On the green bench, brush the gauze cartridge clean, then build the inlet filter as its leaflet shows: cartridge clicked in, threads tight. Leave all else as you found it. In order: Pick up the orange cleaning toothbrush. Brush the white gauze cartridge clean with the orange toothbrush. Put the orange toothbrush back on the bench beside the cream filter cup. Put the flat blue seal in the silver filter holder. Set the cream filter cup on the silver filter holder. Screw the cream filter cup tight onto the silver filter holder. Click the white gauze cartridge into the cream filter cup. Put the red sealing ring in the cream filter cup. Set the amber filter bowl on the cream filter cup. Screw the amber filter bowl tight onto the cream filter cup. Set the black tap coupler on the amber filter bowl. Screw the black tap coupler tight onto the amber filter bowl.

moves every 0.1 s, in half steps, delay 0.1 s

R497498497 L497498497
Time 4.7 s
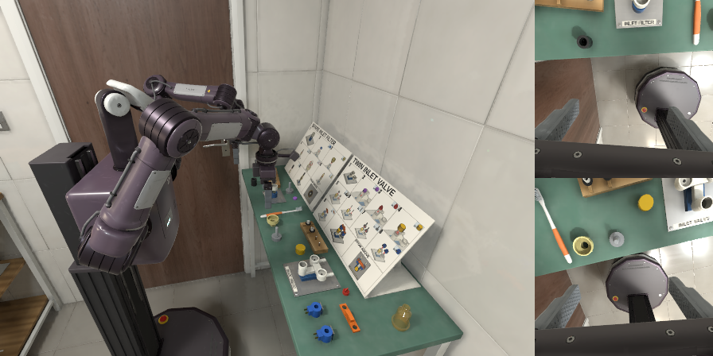C529 R499626444500600500508500400110e453543378 L466625522500600499508499400110e391554529

R497496497 L497496497
R499490499e501492504 L499488499e504490502
R499478499e504482504 L499478499e504478502
R497468497e503472503 L497470497e504468502
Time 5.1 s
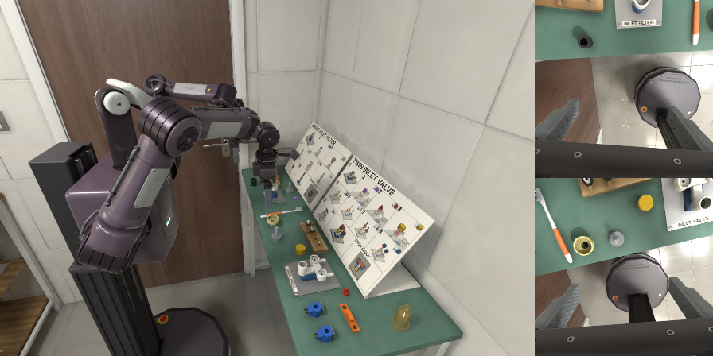C529 R499625444500600500508500400110e452542378 L466624522500600499508499400110e391554529

R497462497e501464504 L497460497e503462500
R497454497e498460504 L497452497e504456499
R497446497e497458506 L497446497e503452494
R497452497e498460504 L497450497e504456496
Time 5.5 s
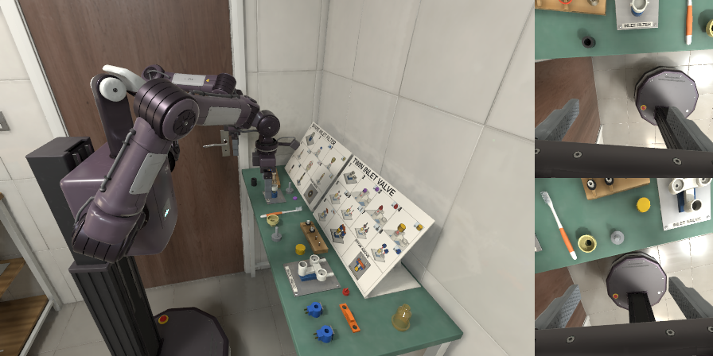C529 R499615444500600500508500400110e452534378 L466615522500600499508499400110e391545528

R499458499e501462504 L499456499e506460500
R499460499e501462504 L499460499e504460502
R499458499e501462504 L499460499e503458500
R497460497e503462503 L497460497e504460502
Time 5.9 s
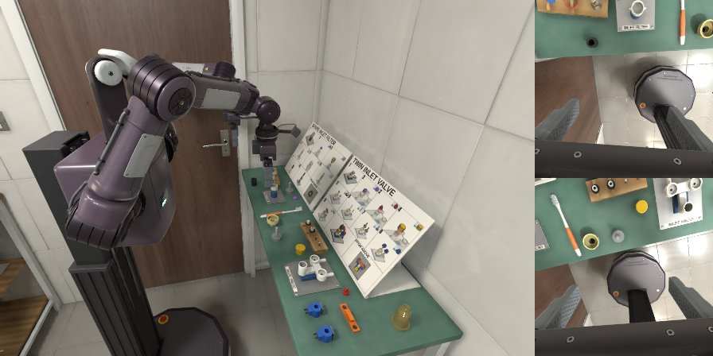C529 R499606444500600500508500400110e452525378 L466605522500600499508499400110e391536528

R497460497e503462503 L497458497e504460502
R497458497e501462504 L497456497e504458499
R497458497e501462504 L497458497e503460500
R497458497e501462504 L497458497e504460502
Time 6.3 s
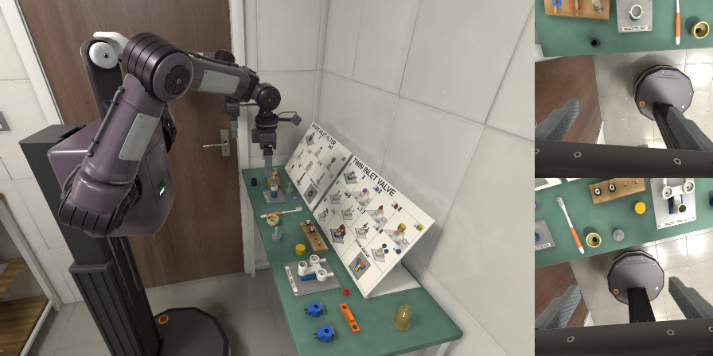C529 R499596444500600500508500400110e452516378 L466596522500600499508499400110e391527528

R497460497e503462503 L497460497e504460502
R497460497e503462503 L497460497e504458502
R497460497e501462504 L497460497e504458502
R497460497e501462504 L499458499e504458502
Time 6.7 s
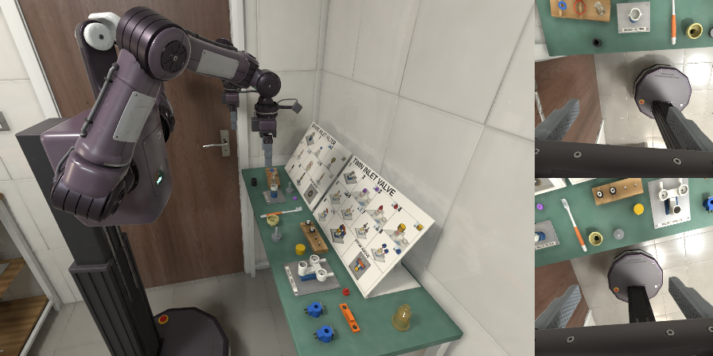C529 R499588444500600500508500400110e452507378 L466587522500600499508499400110e391518528

R497458497e501462504 L499456499e504458499
R497456497e501462504 L497458497e504458499
R497458497e501462504 L497460497e504460502
R497460497e501462504 L497458497e504460502
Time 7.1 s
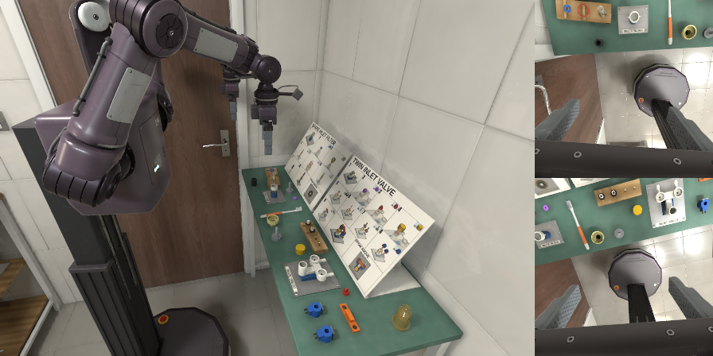C529 R499578444500600500508500400110e452498378 L466578522500600499508499400110e391509528

R499462499e503464506 L497458497e504460502
R499464499e504464504 L497464497e504462502
R497470497e508466503 L497472497e505464506
R497480497e507476502 L497480497e505476506
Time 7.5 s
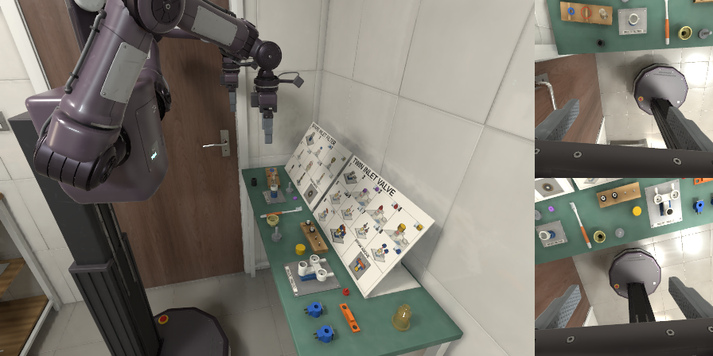C529 R499570444500600500508500400110e452489378 L466570522500600499508499400110e391500528

L497490497
R499498496
hold
hold
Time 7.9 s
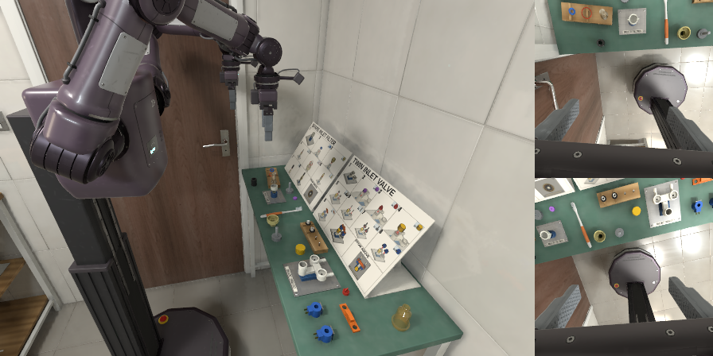C529 R499569444500600500508500400110e453486378 L466568522500600499508499400110e391497529

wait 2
L499498499
L500500500499498499500
L501504504494494497500
L502508511492490494500
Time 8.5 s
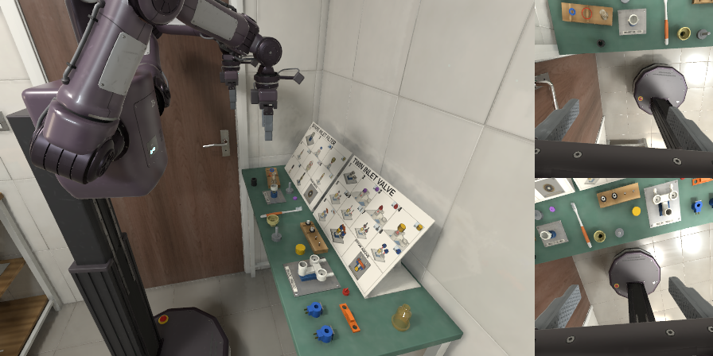C529 R499569444500600500508500400110e453486378 L466568522500600499509499400110e391498529

R496498498 L505514517488488492500
L506520519485486492500
L509526519482484492500
L513534518479480492500
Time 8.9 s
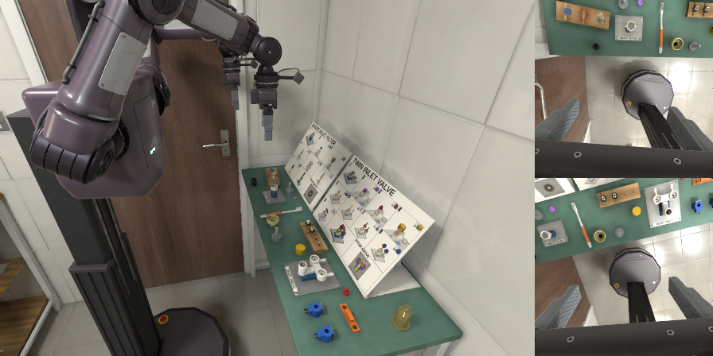C529 R499569444500600500508500400110e452486378 L468572526506599490517489402110e389504534

L515542516478480493500e498562537
L521552514478480493500e502570538
L525562507475480493500e509576537
L528570499473482497500e518578535
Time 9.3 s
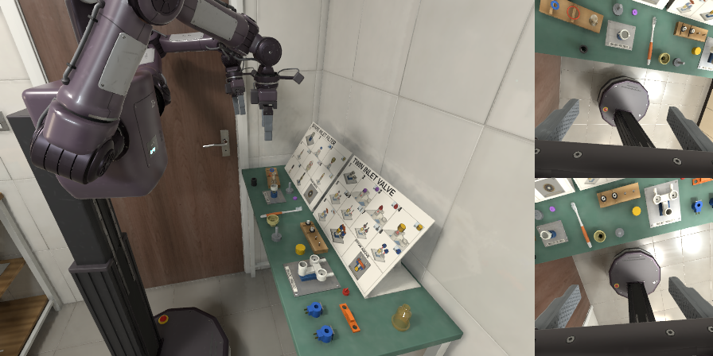C529 R499569444500600500508500400110e452486378 L472582530514596474531471409110e388517542

L535578488473484500500e530584533
L539586475474486502500e538588527
L545590460477488505500e551586521
L548590446480492507500e563582516
